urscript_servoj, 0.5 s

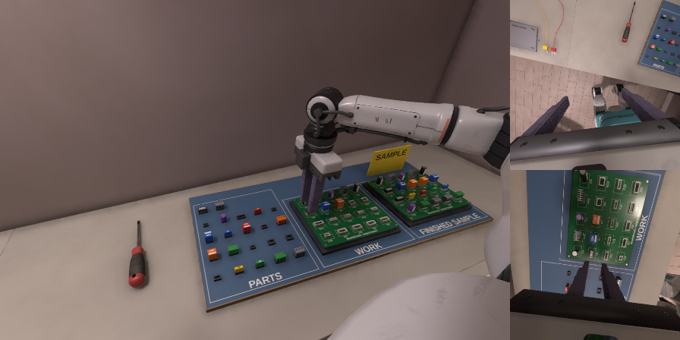R joints 90 85 -91 101 -91 88 -49, 395 -486 93, 1 -1 -100, -91 41 -1, 30. L joints 150 30 -110 97 141 -98 61, 350 130 396, 0 0 -100, 0 -100 0, 128. Torso joints 357. Base. Head -42 34. Camera 135 -60 524, 61 -56 -57, -68 -74 0
servoj([1.5627, 1.4771, -1.5918, 1.7597, -1.5886, 1.5355, -0.8610]) # right
rq_move(196) # right
servoj([2.6153, 0.5279, -1.9269, 1.6932, 2.4614, -1.7115, 1.0623]) # left
rq_move(0) # left
set_torso([0.357])
set_base([0.000, 0.000, 0.0000])
set_head([-0.7415, 0.6011])

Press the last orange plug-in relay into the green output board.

servoj([1.5788, 1.2267, -1.6321, 1.8391, -1.5929, 1.5131, -0.5313]) # right
servoj([2.6135, 0.5299, -1.9281, 1.6991, 2.4595, -1.7063, 1.0638]) # left
set_torso([0.359])
set_base([0.000, 0.000, -0.0003])
set_head([-0.7398, 0.6008])
